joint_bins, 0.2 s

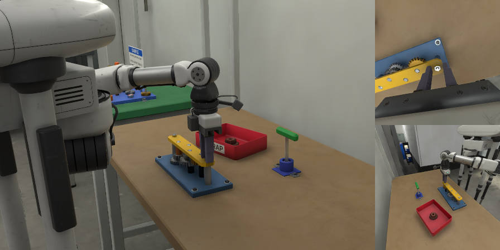R joints -69 97 75 132 74 96 136, 583 12 917, 0 0 -100, -36 -93 0, 27. Torso joints 558. Base. Camera -105 -815 1340, 58 76 -30, 79 -62 -5

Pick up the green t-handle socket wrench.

130 133 122 122 121 131 123 63 128 128 128 128
